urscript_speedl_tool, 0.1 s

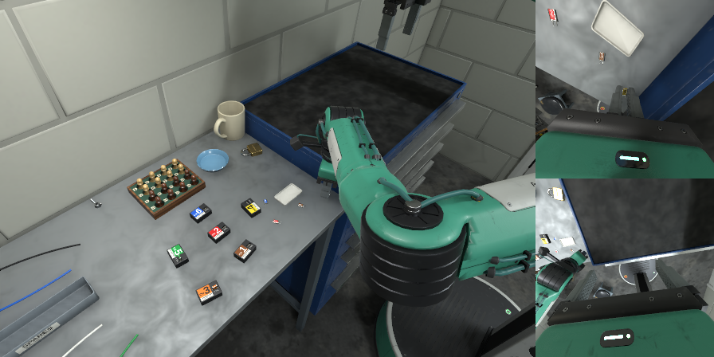R 298 302 745, 0 100 0, 70 0 72, 110. L 165 617 554, -1 100 0, 33 0 94, 10. Camera 1545, 2 72 69, 100 -3 0

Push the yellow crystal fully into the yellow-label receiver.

speedl(in_tool([0.000, 0.000, 0.000, 0.00, 0.00, 0.00]), a=5) # right
rq_move(0) # right
speedl(in_tool([0.001, -0.008, 0.031, -0.01, -0.02, -1.12]), a=5) # left
rq_move(234) # left
